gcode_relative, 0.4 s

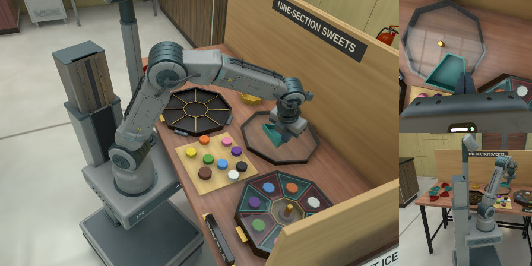R 413 403 116, 2 27 -96, 100 -6 0, 2. Base. Camera 683 -308 790, -50 52 -69, 70 71 3

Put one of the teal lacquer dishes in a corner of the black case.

G91 G1 X-92.0 Y-27.4 Z-0.3 A-0.3 B-0.1 C12.2 S0.0
